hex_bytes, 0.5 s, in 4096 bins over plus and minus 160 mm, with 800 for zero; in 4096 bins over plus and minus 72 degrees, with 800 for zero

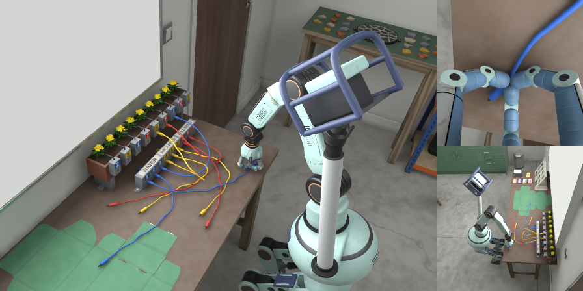R 239 1227 1284, 9 99 11, -79 0 61, 1, tips 0 -9 133, 7 5 132, -5 5 129. Base. Camera 1228, 5 65 75, 100 -8 0

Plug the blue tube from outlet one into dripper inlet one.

7EC7FE763800800800FFF8007518AF8D787991973587490B800800800
